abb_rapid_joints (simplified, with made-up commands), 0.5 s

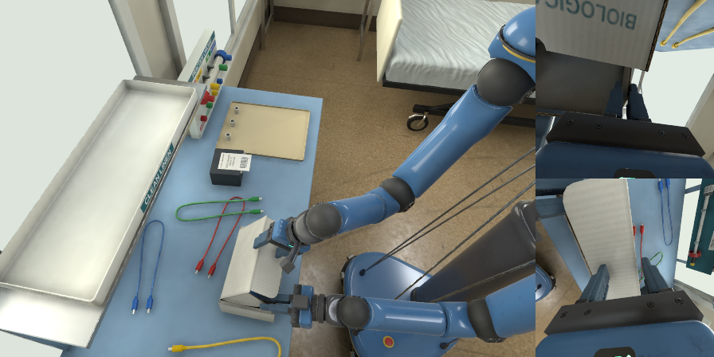R joints -34 32 92 -22 -99 126, 617 47 1054, 52 -9 -85, 84 -15 53, 58. L joints -3 -5 100 18 -16 -17, 624 166 976, 97 -14 -18, 14 99 -2, 13. Torso joints 722. Base. Camera 622 399 1860, 0 -58 -81, -100 0 1
T_ROB_R: MoveAbsJ [-33.9,32.0,91.8,-21.9,-99.2,125.9], v10, fine, tool0;
T_ROB_R: g_MoveTo 58.0;
T_ROB_L: MoveAbsJ [-3.2,-4.6,100.1,18.1,-16.5,-17.2], v10, fine, tool0;
T_ROB_L: g_MoveTo 13.3;
Set_torso [722.3];
Set_base [0.0,0.0,0.0];

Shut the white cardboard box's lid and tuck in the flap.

T_ROB_R: MoveAbsJ [-33.9,31.8,91.9,-21.9,-98.9,125.7], v10, fine, tool0;
T_ROB_R: g_MoveTo 58.2;
T_ROB_L: MoveAbsJ [-3.0,-6.3,101.7,18.8,-16.3,-17.9], v30, fine, tool0;
T_ROB_L: g_MoveTo 20.1;
